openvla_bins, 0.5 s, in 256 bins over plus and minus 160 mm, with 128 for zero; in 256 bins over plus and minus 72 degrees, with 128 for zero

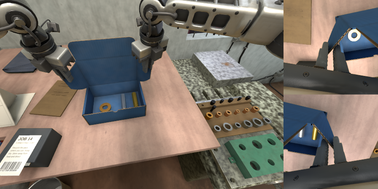R 22 -103 457, -4 50 87, 81 -49 33, 12. L -267 -60 420, -4 51 86, 97 22 -9, 12. Base. Head 0 49. Camera 470, 0 -66 -75

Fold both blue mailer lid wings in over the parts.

116 127 126 117 132 137 0 140 124 128 119 127 116 0 128 128 128 128 128
